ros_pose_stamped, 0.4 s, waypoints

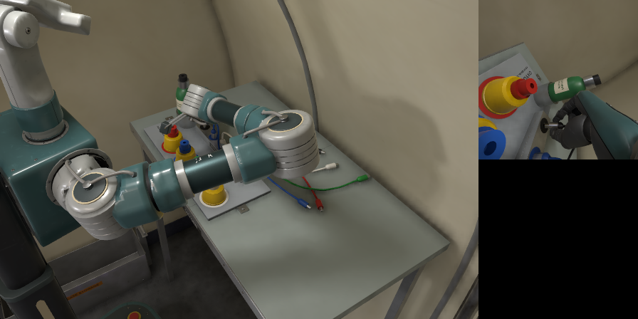R 487 96 68, 47 5 -88, 21 96 17, 0, tips 15 37 125, 18 60 127, 6 45 63, -10 43 57, -20 38 54. Base. Camera -93 -688 794, 50 55 -67, 74 -67 0
pose: {position: {x: 0.4870, y: 0.0956, z: 0.0683}, orientation: {x: 0.122, y: 0.962, z: 0.056, w: 0.236}}
gripper: {position: 0.0005}
thumb: {thumb_x: 0.0149, thumb_y: 0.0369, thumb_z: 0.1247}
index: {index_x: 0.0175, index_y: 0.0600, index_z: 0.1268}
middle: {middle_x: 0.0065, middle_y: 0.0448, middle_z: 0.0627}
ring: {ring_x: -0.0099, ring_y: 0.0431, ring_z: 0.0567}
little: {little_x: -0.0201, little_y: 0.0382, little_z: 0.0539}
base: {forward: 0.0000, left: 0.0000, turn_left: 0.000}

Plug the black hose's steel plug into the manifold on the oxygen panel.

pose: {position: {x: 0.4911, y: 0.0972, z: 0.0632}, orientation: {x: 0.122, y: 0.963, z: 0.056, w: 0.235}}
gripper: {position: 0.0000}
thumb: {thumb_x: 0.0170, thumb_y: 0.0532, thumb_z: 0.1191}
index: {index_x: 0.0191, index_y: 0.0415, index_z: 0.1202}
ring: {ring_x: -0.0102, ring_y: 0.0424, ring_z: 0.0561}
little: {little_x: -0.0194, little_y: 0.0382, little_z: 0.0542}
base: {forward: -0.0004, left: -0.0006, turn_left: 0.000}
